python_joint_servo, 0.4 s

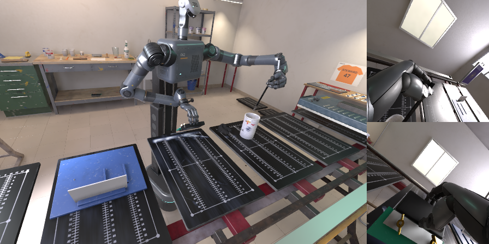R joints -34 27 -63 119 -88 -74 96, 282 -83 108, 49 -18 -85, 81 -27 52, 46, tips 16 15 124, 26 77 125, 6 78 125, -15 78 121. L joints 27 74 -14 95 139 -63 20, 556 231 388, -35 -88 -31, -94 33 12, 0, tips 17 -39 124, 24 -54 124, 6 -52 125, -14 -43 56. Torso joints 829. Base. Camera 884 -807 648, -60 63 -50, 69 72 8
right.servo_j([-0.595, 0.473, -1.099, 2.069, -1.528, -1.293, 1.669])
right.gripper.move(0.046)
right.move_thumb(0.016, 0.015, 0.124)
right.move_index(0.026, 0.077, 0.125)
right.move_middle(0.006, 0.078, 0.125)
right.move_ring(-0.015, 0.078, 0.121)
left.servo_j([0.466, 1.293, -0.250, 1.665, 2.430, -1.092, 0.353])
left.gripper.move(0.000)
left.move_thumb(0.017, -0.039, 0.124)
left.move_index(0.024, -0.054, 0.124)
left.move_middle(0.006, -0.052, 0.125)
left.move_ring(-0.014, -0.043, 0.056)
torso.move(0.829)
base.move(0.000, 0.000, 0.000)

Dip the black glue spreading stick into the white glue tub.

right.servo_j([-0.598, 0.472, -1.100, 2.072, -1.526, -1.293, 1.665])
right.gripper.move(0.031)
right.move_thumb(0.023, 0.064, 0.104)
right.move_index(0.025, 0.052, 0.119)
right.move_middle(0.006, 0.063, 0.121)
right.move_ring(-0.019, 0.074, 0.121)
left.servo_j([0.464, 1.295, -0.249, 1.668, 2.431, -1.091, 0.353])
left.move_thumb(0.019, -0.064, 0.113)
left.move_index(0.023, -0.042, 0.119)
left.move_middle(0.006, -0.037, 0.116)
left.move_ring(-0.013, -0.043, 0.056)
